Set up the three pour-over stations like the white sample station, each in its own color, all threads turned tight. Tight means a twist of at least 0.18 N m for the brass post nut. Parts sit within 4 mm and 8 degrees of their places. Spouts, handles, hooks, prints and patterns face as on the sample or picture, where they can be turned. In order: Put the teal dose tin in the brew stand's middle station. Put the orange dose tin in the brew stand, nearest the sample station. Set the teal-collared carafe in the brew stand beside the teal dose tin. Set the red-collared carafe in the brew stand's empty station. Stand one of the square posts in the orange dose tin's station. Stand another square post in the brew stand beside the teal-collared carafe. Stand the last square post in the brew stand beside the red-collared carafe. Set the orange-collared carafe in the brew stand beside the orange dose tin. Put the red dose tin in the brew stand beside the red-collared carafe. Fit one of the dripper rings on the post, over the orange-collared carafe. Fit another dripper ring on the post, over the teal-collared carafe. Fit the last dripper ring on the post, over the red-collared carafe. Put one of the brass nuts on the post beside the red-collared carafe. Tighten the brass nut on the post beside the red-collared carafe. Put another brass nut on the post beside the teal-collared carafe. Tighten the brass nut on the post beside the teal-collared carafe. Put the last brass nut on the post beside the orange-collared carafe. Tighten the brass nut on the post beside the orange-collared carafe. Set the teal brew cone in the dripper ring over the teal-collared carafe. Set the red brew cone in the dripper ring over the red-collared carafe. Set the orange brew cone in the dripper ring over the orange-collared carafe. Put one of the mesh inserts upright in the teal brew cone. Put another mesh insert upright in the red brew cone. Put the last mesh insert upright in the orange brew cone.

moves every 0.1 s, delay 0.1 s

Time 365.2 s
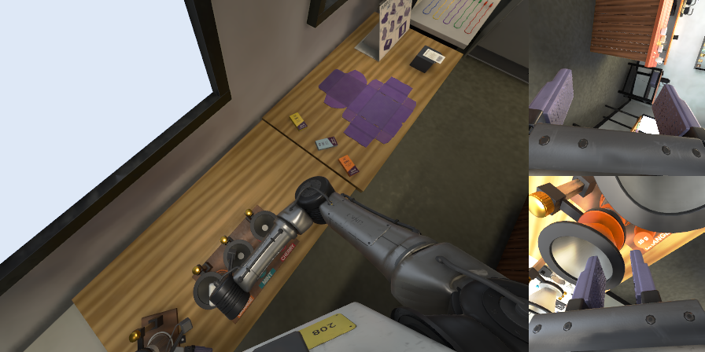C569 R468684226475597496596525510032e537634287 L465671179587545480538413468094e367596171 E480569

R528473509500500500540
R534475512500500500540
R533479511500500499540
R527482509500500499540
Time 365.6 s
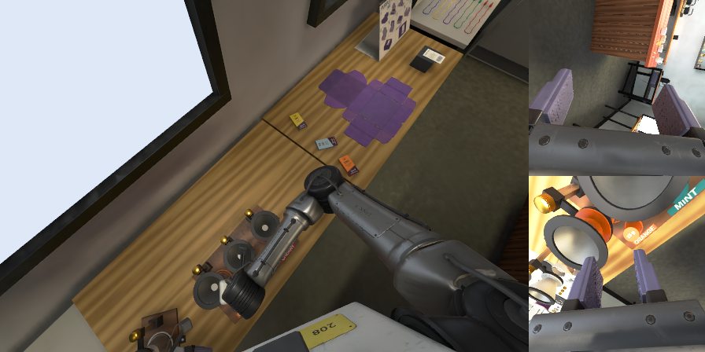C569 R478674229475597496596525510043e543631292 L465671179587545480538413468094e367596171 E480569

R518488506500500500540
R511493504500500500533
R506497502
hold
